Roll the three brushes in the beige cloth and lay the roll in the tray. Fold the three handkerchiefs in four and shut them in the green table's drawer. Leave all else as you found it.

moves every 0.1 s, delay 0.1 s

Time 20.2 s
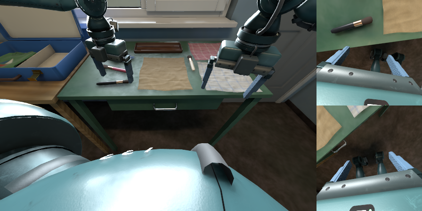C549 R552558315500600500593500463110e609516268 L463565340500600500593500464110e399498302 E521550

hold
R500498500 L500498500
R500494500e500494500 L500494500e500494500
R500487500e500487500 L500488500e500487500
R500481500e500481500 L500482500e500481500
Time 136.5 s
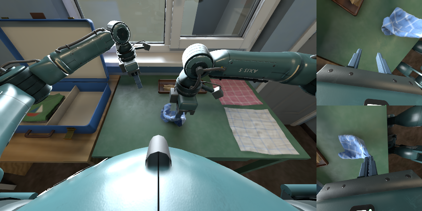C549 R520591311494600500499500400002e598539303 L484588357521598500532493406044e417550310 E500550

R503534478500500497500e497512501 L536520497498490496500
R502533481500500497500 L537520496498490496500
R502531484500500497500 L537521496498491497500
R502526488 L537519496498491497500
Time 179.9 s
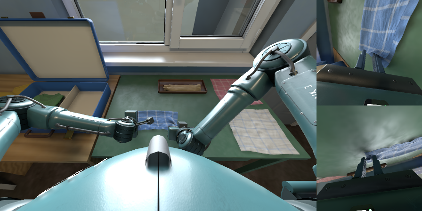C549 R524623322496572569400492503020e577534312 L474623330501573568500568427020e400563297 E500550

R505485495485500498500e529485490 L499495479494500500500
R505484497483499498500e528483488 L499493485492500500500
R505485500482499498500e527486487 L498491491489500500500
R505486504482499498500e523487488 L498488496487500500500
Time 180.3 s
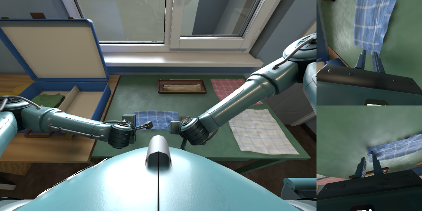C549 R526616320498586551400495504020e589527307 L474621322501580560499560420020e399561297 E500550

R505487507482499498500 L497485498485500499500
R505487510483499498500 L496483499483499499500
R505488512484498498500 L496482500483499499500
R505490513485498498500 L496482500484500499500
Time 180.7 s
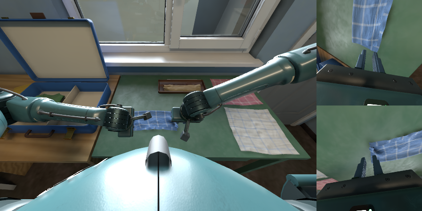C549 R528611324499596528400498503020e594521303 L472614321501591541499541409020e396553298 E500550

R503494510489499499500 L497486499487500500500
R501496506493499500500 L498491499492500500500
R501499503 L499496499496500500500
hold
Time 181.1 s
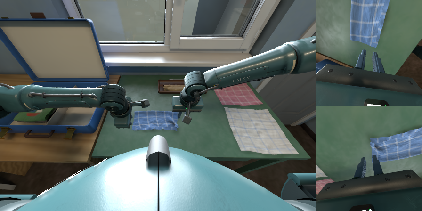C549 R529608328499599514400499501020e594520303 L471609321501596527499527404020e395550298 E500550

L500500500
hold
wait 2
R494500500500500499516 L496496499499500500500
R487500501499500499500 L490491498497500500500
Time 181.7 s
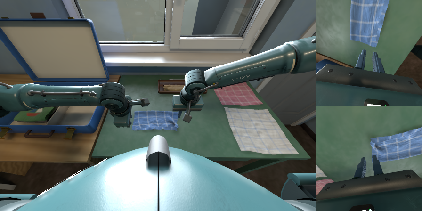C549 R529608328500599514400499501020e593520303 L471609321500597526499526403020e395549297 E500550

R475500503498500500500 L481482497495500499500
R466501504497500500500e468502514 L475475496494500499500
R459502504496500500500e461503515 L471471495493500499500
R457502504496500500500 L470470494492500499500
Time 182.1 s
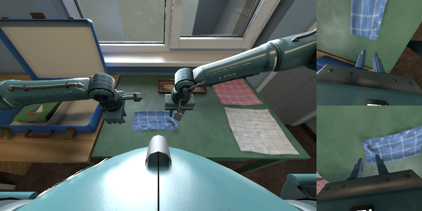C549 R518609329500599510400500501036e581522309 L462601320501598519499519402020e386543291 E500550

R457502503497500500500 L471471493493500500500
R456503503497500500500 L472473494494500500500
R456506503497500500500 L473475494494500500500
R456509503497500500500 L474476494494500500500
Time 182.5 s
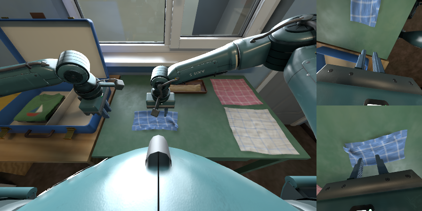C549 R500610331501600505400501501036e564526313 L449589318501600509499509400020e379538281 E500550

R458512503498500499500 L476477494495500500500
R460516502498500498500 L478479494496500500500
R462519502499500498500 L480481495497500500500
R466519501499500498500 L482484495497500500500
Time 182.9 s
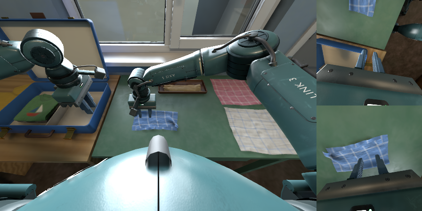C549 R482616332503600501400503501036e545534313 L439580315500600503499503400020e374535274 E500550

R475515501499500498500 L487489496
R484510501 L493493497499500500500
R492505501 L497497499
hold
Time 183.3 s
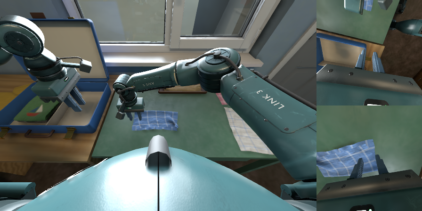C549 R473621332505600499400505501036e536540311 L434575314500600500499500400020e373535271 E500550

hold
hold
hold
R500502501
R500504501
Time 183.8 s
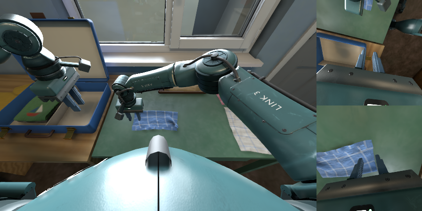C549 R472622333505600500400505501036e536540311 L434575314500600500499500400020e373535271 E500550

R500508501
R499511501
R499513501
R500512501
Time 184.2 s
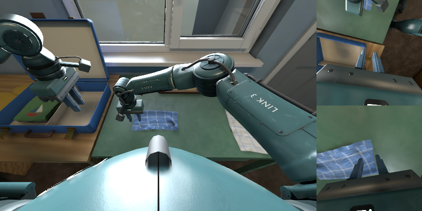C549 R472626333505600500400505501036e535543311 L434575314500600500499500400020e373535271 E500550

R500509500
R500506500
hold
hold
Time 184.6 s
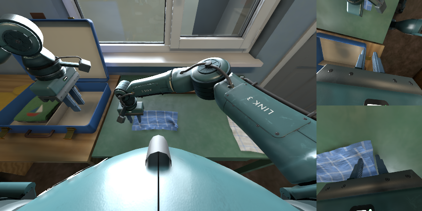C549 R472628333505600500400505501036e534544310 L434575314500600500499500400020e373535271 E500550

R501503501500500500494
R503503501
R505503501500500499494
R507502500500500498494
